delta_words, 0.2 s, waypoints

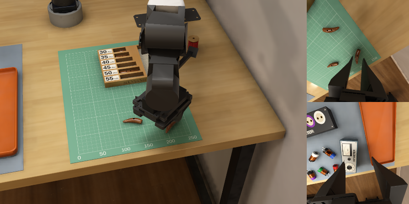R -452 569 584, 0 100 2, 99 0 17, 75. L 52 649 609, 1 100 0, 79 -1 -62, 28. Camera 684, 1 71 71, 100 -1 0

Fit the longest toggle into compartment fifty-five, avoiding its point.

R right 0 L down 13 away 3 tipaway 1 close 4
